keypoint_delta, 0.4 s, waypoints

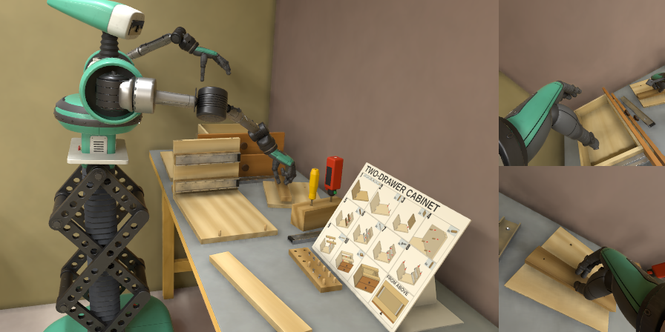R 159 588 1721, 0 100 1, 100 0 6, 12, tips 15 33 124, 23 60 125, 6 60 125, -10 40 66, -22 39 59. L -132 232 2012, 30 95 -9, -92 26 -28, 96, tips 15 12 123, 21 -106 124, 4 -106 125, -13 -107 122, -28 -104 102. Base. Camera 646, 2 30 95, 100 -5 0

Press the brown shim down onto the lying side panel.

R500518500494499498503500499t501501500i501502500m500501500r500500500l500500500 L503501501499499499499500499
